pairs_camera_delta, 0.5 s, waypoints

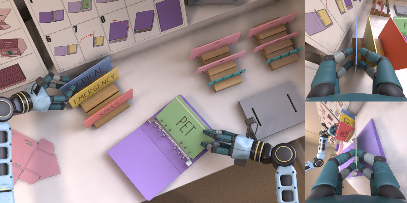R 160 108 1279, -91 -21 36, 38 -8 92, 0, tips 19 -6 130, 19 6 130, -19 6 130, -19 -5 130. L -253 -40 1280, 67 -29 68, 59 77 -25, 13, tips 19 15 131, 19 -15 131, -19 -15 131, -19 15 131. Base. Camera 1310, 1 -26 -96

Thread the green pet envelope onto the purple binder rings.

R: position x=+0 y=+0 z=+0 rotation rx=+0.1 ry=+0.1 rz=+0.0 thumb thumb_x=+0 thumb_y=-1 thumb_z=+0 index index_x=+0 index_y=+1 index_z=+0 middle middle_x=+0 middle_y=+1 middle_z=+0 ring ring_x=+0 ring_y=-1 ring_z=+0 | L: position x=+0 y=+0 z=+0 rotation rx=+0.1 ry=-0.4 rz=+0.6 grip=-10 thumb thumb_x=+0 thumb_y=-5 thumb_z=+0 index index_x=+0 index_y=+5 index_z=+0 middle middle_x=+0 middle_y=+4 middle_z=+0 ring ring_x=+0 ring_y=-4 ring_z=+0 | base forward=+0 left=+0 turn_left=+0.0
